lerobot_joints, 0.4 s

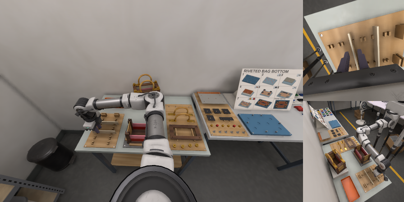R joints 5 85 -96 99 -96 84 5, 604 363 51, 0 0 -100, 100 0 0, 24. Torso joints 675. Base. Camera 252 3 664, 72 3 -70, 4 -100 0
{"j1.pos": 5.3, "j2.pos": 84.7, "j3.pos": -96.5, "j4.pos": 99.5, "j5.pos": -96.2, "j6.pos": 84.3, "j7.pos": 4.6, "grip.pos": 22, "t1.pos": 675.1, "forward.pos": 0.0, "left.pos": 0.0, "turn_left.pos": 0.0}

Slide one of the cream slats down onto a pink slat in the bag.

{"j1.pos": 5.2, "j2.pos": 83.2, "j3.pos": -98.4, "j4.pos": 98.8, "j5.pos": -98.0, "j6.pos": 82.6, "j7.pos": 4.3, "grip.pos": 22, "t1.pos": 675.1, "forward.pos": -0.1, "left.pos": 0.0, "turn_left.pos": 0.0}
